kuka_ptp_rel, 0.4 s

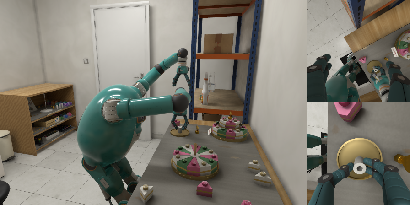R joints 122 27 -77 98 98 -87 88, 397 90 53, 0 0 -100, 99 15 0, 21, tips 0 -19 145, 12 19 147, -12 19 147. L joints 148 94 -84 106 -57 113 12, 395 316 294, 0 1 -100, 80 -60 0, 126, tips 0 75 145, 12 -74 147, -12 -74 147. Torso joints 397. Base. Camera 446 -1154 541, -17 95 -25, 98 17 -1

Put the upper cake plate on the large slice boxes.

R: PTP_REL {A1 0.08, A2 -0.18, A3 -0.25, A4 0.07, A5 -0.37, A6 -0.06, A7 0.27}
R: GRIP(4.3)
R: SET_thumb({thumb_x 0.0, thumb_y 5.6, thumb_z -2.9})
R: SET_index({index_x 0.0, index_y -4.7, index_z -1.8})
R: SET_middle({middle_x 0.0, middle_y -4.8, middle_z -2.1})
